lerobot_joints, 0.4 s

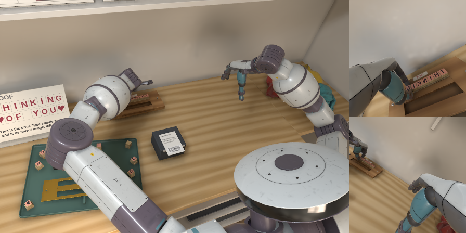R joints 108 55 -40 117 -116 102 -135, 720 -282 246, 0 0 -100, 100 0 0, 119, tips 21 -14 152, 30 130 154, 6 130 155. L joints 140 31 -113 79 68 -55 65, 976 147 47, 3 0 -100, -100 -9 -3, 4, tips 21 -41 153, 24 -74 155, 9 -56 79. Torso joints 272. Base. Camera -13 418 1018, 60 -35 -72, -39 -91 12
{"right_j1.pos": 107.6, "right_j2.pos": 55.1, "right_j3.pos": -40.0, "right_j4.pos": 116.6, "right_j5.pos": -115.9, "right_j6.pos": 101.8, "right_j7.pos": -134.7, "right_grip.pos": 100, "right_thumb_x.pos": 21.3, "right_thumb_y.pos": -13.6, "right_thumb_z.pos": 151.9, "right_index_x.pos": 30.0, "right_index_y.pos": 129.6, "right_index_z.pos": 153.6, "right_middle_x.pos": 5.7, "right_middle_y.pos": 130.3, "right_middle_z.pos": 154.5, "left_j1.pos": 139.6, "left_j2.pos": 31.2, "left_j3.pos": -113.3, "left_j4.pos": 79.4, "left_j5.pos": 68.4, "left_j6.pos": -54.6, "left_j7.pos": 65.1, "left_grip.pos": 3, "left_thumb_x.pos": 21.2, "left_thumb_y.pos": -40.8, "left_thumb_z.pos": 152.7, "left_index_x.pos": 23.8, "left_index_y.pos": -74.4, "left_index_z.pos": 154.7, "left_middle_x.pos": 8.9, "left_middle_y.pos": -55.5, "left_middle_z.pos": 78.9, "t1.pos": 271.9, "forward.pos": 0.0, "left.pos": 0.0, "turn_left.pos": 0.0}

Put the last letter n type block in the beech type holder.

{"right_j1.pos": 107.6, "right_j2.pos": 55.1, "right_j3.pos": -40.0, "right_j4.pos": 116.6, "right_j5.pos": -116.0, "right_j6.pos": 101.8, "right_j7.pos": -134.7, "right_grip.pos": 100, "right_thumb_x.pos": 21.2, "right_thumb_y.pos": -13.5, "right_thumb_z.pos": 151.9, "right_index_x.pos": 30.0, "right_index_y.pos": 129.5, "right_index_z.pos": 153.6, "right_middle_x.pos": 5.7, "right_middle_y.pos": 130.2, "right_middle_z.pos": 154.5, "left_j1.pos": 139.5, "left_j2.pos": 31.5, "left_j3.pos": -113.3, "left_j4.pos": 80.2, "left_j5.pos": 67.2, "left_j6.pos": -54.3, "left_j7.pos": 66.5, "left_grip.pos": 0, "left_thumb_x.pos": 23.2, "left_thumb_y.pos": -55.5, "left_thumb_z.pos": 148.3, "left_index_x.pos": 26.2, "left_index_y.pos": -59.2, "left_index_z.pos": 149.7, "left_middle_x.pos": 8.9, "left_middle_y.pos": -55.6, "left_middle_z.pos": 79.0, "t1.pos": 271.9, "forward.pos": -0.1, "left.pos": 0.0, "turn_left.pos": 0.0}
